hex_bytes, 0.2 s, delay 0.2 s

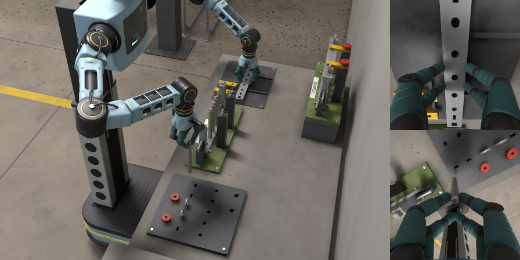R -33 1136 1169, 1 100 -1, -71 0 -71, 8, tips 19 -12 130, 19 12 130, -19 5 128, -19 -5 128. L 241 1306 1756, 0 100 0, 95 0 -31, 29, tips 18 22 130, 19 -23 130, -19 -23 130, -19 22 130. Base. Camera 1319, 0 68 73, 100 0 0

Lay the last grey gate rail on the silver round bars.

6F8625814800800800FFF8008008008008008008008008008008008008018007DC800800800DF7800800800800800800800800800800800800800800800
